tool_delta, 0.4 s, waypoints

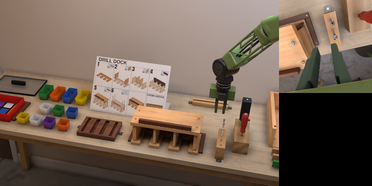R 378 1025 1485, 0 100 0, 97 0 -25, 24. Base. Camera 1224, 0 53 85, 100 -1 0

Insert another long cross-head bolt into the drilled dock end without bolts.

R498526497500500500500 B500500500
